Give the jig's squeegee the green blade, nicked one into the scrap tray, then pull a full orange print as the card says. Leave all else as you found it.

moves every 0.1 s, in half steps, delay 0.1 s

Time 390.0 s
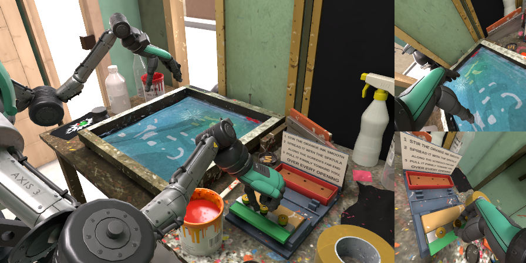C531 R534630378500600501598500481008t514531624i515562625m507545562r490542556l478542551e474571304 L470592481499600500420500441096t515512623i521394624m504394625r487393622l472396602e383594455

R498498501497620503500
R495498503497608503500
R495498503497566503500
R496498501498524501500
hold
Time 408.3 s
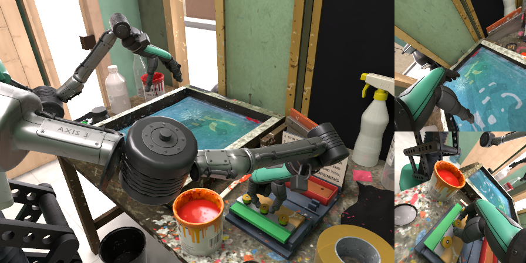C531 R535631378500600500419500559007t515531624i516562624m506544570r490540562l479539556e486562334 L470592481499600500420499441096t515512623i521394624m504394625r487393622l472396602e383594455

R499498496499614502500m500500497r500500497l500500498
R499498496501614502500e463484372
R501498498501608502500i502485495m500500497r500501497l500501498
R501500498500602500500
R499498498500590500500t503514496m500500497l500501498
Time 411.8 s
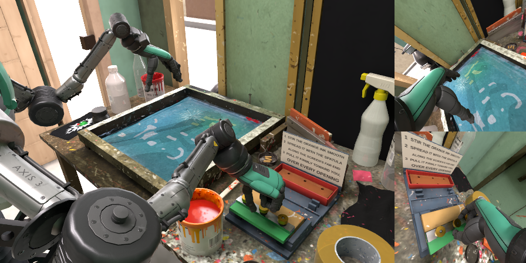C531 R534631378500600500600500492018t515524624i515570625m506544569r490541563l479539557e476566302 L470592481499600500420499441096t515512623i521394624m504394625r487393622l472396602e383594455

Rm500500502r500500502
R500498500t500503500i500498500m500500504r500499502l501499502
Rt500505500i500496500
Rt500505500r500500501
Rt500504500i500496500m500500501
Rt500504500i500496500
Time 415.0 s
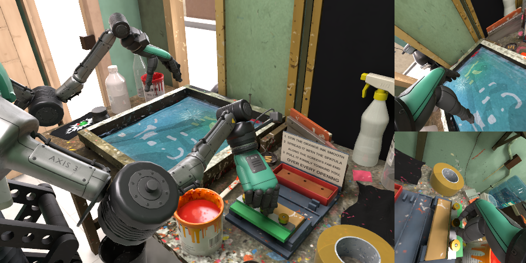C531 R533630378500600500541500409006t512533623i515563625m507545563r490543556l478541551e478577329 L470592481500600500420500441096t515512623i521394624m504394625r487393622l472396602e383594455

R503498497501380498500t503494500i500503500m500500502r500499501l500499501e496462386
R501498496501376498500t503493500i500506500r500499502l501498503
R501500498502376501500t503493501i500506501m500499507r500498506l501498505
R500500500502378501500t501497501i500503501m500500506
R500498500502386499500m500500506
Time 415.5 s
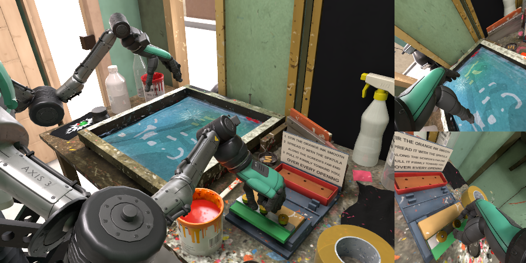C531 R534630378500600500599500484018t515524624i515569625m507544566r490541559l479539554e476568304 L470592481500600500420500441096t515512623i521394624m504394625r487393622l472396602e383594455

R500498500502394499500i500499500m500500505r500500502l500500502e492440450
R500498500504422499500m500499504r500500502
R502496499504462499500m500500502r500500502l500500502
Rr500500502
Rr500500502l501500502
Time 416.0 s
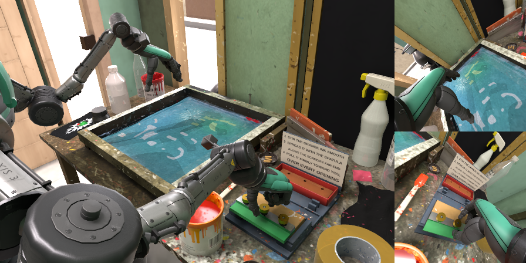C531 R534630378500600500582500557018t515523625i515570626m507544574r490540564l478539558e474557293 L470592481499600500420499441096t515512623i521394624m504394625r487393622l472396602e383594455

R502500501500500500500r500500502
hold
hold
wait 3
R499498498
hold
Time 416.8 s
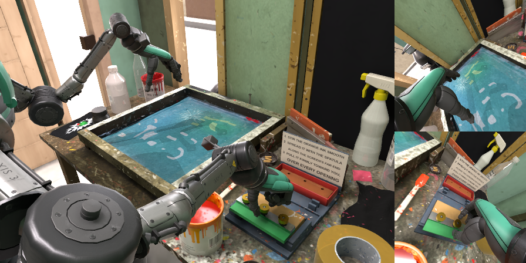C531 R534630378500600500582500558018t515524625i515570626m507544574r490540566l479539560e474557293 L470592481499600500420500441096t515512623i521394624m504394625r487393622l472396602e383594455

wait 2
Rt500506500i500494500
R500500500
Rt500506500i500494500m499500501
Rt500502499i500497499
Rt500506498i501492498m500500499r500500499l500500499
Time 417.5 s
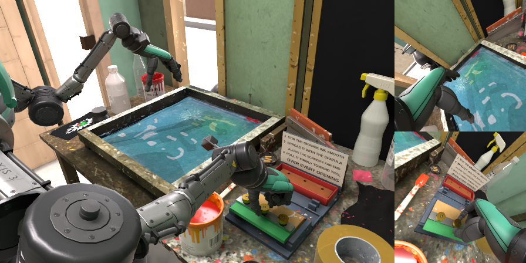C531 R534630377500600500582500558010t516529625i515565626m506544574r490540566l479539560e474557293 L470592481499600500420500441096t515512623i521394624m504394625r487393622l472396602e383594455

R501500498500504500500t501510497i502488496m500500497r500500497l500500497
R499500498500518500500t500507498i501491497l501500497
R498498499500536500500t500508498i501491497m500500497r500500497
R498498499500544500500m500500497r500500497l501501497
R498498499500546500500i501491498m500500497
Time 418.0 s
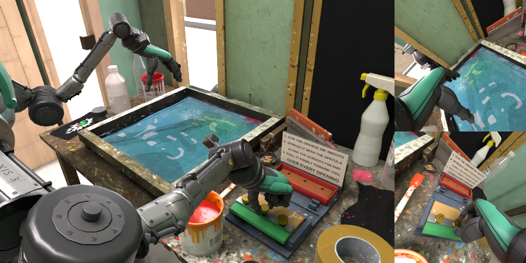C531 R534631377500600500588500547008t515531624i515563625m506544571r490540563l479539557e474558293 L470592481499600500420499441096t515512623i521394624m504394625r487393622l472396602e383594455

R498498499500546500500t503506499i501494499m500500497r500500497l500500498
R498500499498546499500m500500497r500501497l500500498
R498500499498546501500m500500497e510520528
R498500501499546502500t505508498i501492497m500500497r500501498l500501498
R499500504500546500500t504509498i501490497m500500497r500501498
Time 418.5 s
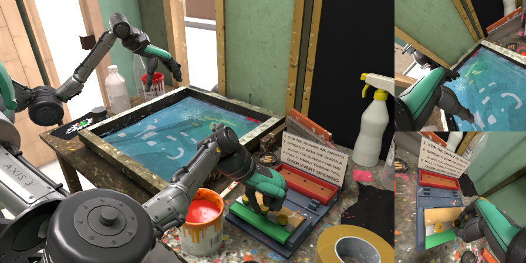C531 R534630377500600500600500507007t514532624i516563625m506544566r490541559l479540553e475563299 L470592481499600500420500441096t515512623i521394624m504394625r487393622l472396602e383594455

R499498504500544500500t504511497i501490497m500501498
R499498504500528500500t505512496i501489496m500501498r500501499l500501499
Rt506514496i502487496
Rr499501499l500501499
Rt507514496
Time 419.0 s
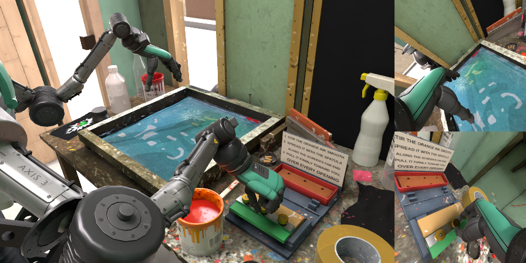C531 R534631377501600501597499477005t513533623i516561624m506545563r490542557l478541551e476567304 L470592481499600500420500441096t515512623i521394624m504394625r487393622l472396602e383594455

Rt505510497i501490497
R498498506499502502500t502503499i500497499r501500500
R498498506499504502500t500499500i500501500
R499498504t500499500i500501500
R499498502500494500500t501498500i500501500
R501500502500464500500t501498500i500501500
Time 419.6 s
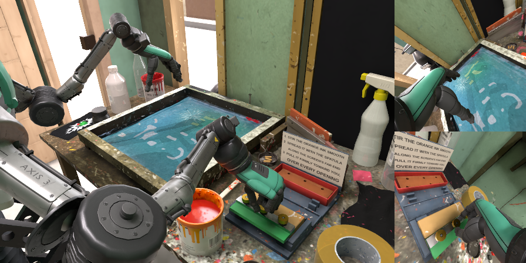C531 R534630377500600500597500475008t511532623i516563625m506545562r491543556l478542551e477568305 L470592481499600500420499441096t515512623i521394624m504394625r487393622l472396602e383594455

R502500501502430499500t502494500i500504499m500500502r500499502l500499501
R501500498502412499500t503493501i500506500r499499502l500498504
R499500498501416498500m500498507r499498506l501497504
R500498500501446498500t501498501m500498508r500499504l501499505
R502498501502478501500m500499508
